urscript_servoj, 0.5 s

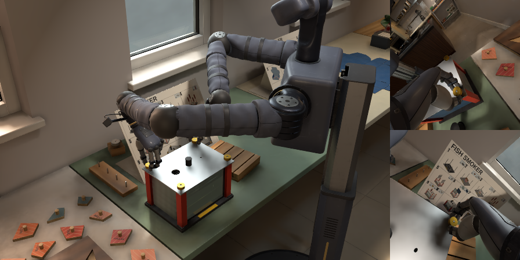R joints 95 1 -105 113 63 -102 139, 409 43 185, 1 1 -100, 90 -44 0, 20, tips 15 29 124, 24 64 125, 6 64 125, -10 43 56, -22 42 51. L joints 94 31 -108 76 110 -110 -160, 503 240 185, 0 0 -100, 91 -40 0, 20, tips 15 -29 124, 24 -65 126, 6 -63 126, -10 -43 55, -22 -42 51. Torso joints 762. Base. Camera -75 1307 1062, 30 -79 -53, -94 -35 -1
servoj([1.6512, 0.0156, -1.8349, 1.9748, 1.1054, -1.7818, 2.4207]) # right
rq_move(203) # right
set_thumb([0.015, 0.029, 0.124]) # right
set_index([0.024, 0.064, 0.125]) # right
set_middle([0.006, 0.064, 0.125]) # right
set_ring([-0.010, 0.043, 0.056]) # right
set_little([-0.022, 0.042, 0.051]) # right
servoj([1.6433, 0.5392, -1.8928, 1.3289, 1.9270, -1.9200, -2.7861]) # left
rq_move(202) # left
set_thumb([0.015, -0.029, 0.124]) # left
set_index([0.024, -0.065, 0.126]) # left
set_middle([0.006, -0.063, 0.126]) # left
set_ring([-0.010, -0.043, 0.055]) # left
set_little([-0.022, -0.042, 0.051]) # left
set_torso([0.762])
set_base([0.000, 0.000, 0.0000])

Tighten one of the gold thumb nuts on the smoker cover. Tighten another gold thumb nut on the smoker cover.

servoj([1.7644, 0.2932, -1.9587, 2.1790, 0.8365, -1.1450, 1.6495]) # right
rq_move(171) # right
set_thumb([0.015, 0.024, 0.124]) # right
set_index([0.024, 0.070, 0.125]) # right
set_middle([0.006, 0.070, 0.125]) # right
set_ring([-0.010, 0.041, 0.062]) # right
set_little([-0.021, 0.039, 0.055]) # right
servoj([1.6168, 0.7069, -1.8446, 1.2849, 2.2364, -1.6658, -2.0940]) # left
rq_move(166) # left
set_thumb([0.015, -0.023, 0.124]) # left
set_index([0.024, -0.072, 0.126]) # left
set_middle([0.006, -0.071, 0.126]) # left
set_ring([-0.010, -0.042, 0.061]) # left
set_little([-0.021, -0.039, 0.056]) # left
set_torso([0.760])
set_base([0.000, 0.000, 0.0002])
